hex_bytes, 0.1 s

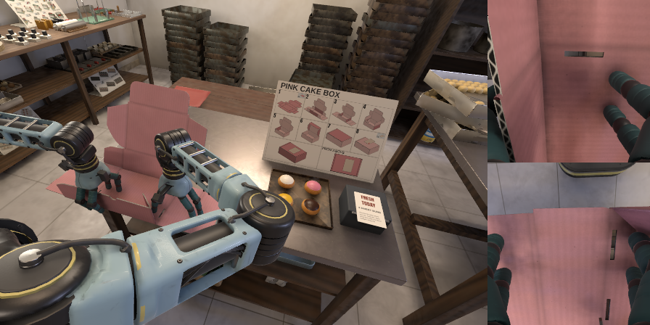R -151 569 423, -4 99 -14, -96 0 28, 112, tips 18 -66 131, 19 62 132, -19 66 131, -19 -66 131. L -380 582 467, 1 100 3, 24 -3 97, 66, tips 19 43 130, 19 -39 131, -19 -39 131, -19 43 131. Base. Camera 1447, 5 66 75, 100 -8 0

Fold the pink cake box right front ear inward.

7F67E68078008008000008008008008008167F4800800800800800800800800800800800800722800800800800800800800800800800800800800800800
